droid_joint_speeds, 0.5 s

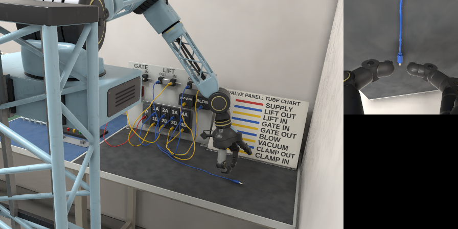R joints -12 79 -40 100 -97 -23 113, 658 -277 908, 4 -27 -96, 98 -19 9, 20, tips 0 -23 158, 30 124 157, 0 20 160, -30 124 157. Torso joints 828. Camera -487 -442 1528, 88 33 -34, 37 -93 6

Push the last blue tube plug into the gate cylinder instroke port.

[-0.01, 0.01, -0.01, -0.01, -0.01, 0.00, 0.04, 0.87, 0.000, 0.000, 0.000, 0.000, 0.000, 0.000, 0.000, 0.000, 0.000, 0.000, 0.000, 0.000, 0.000]
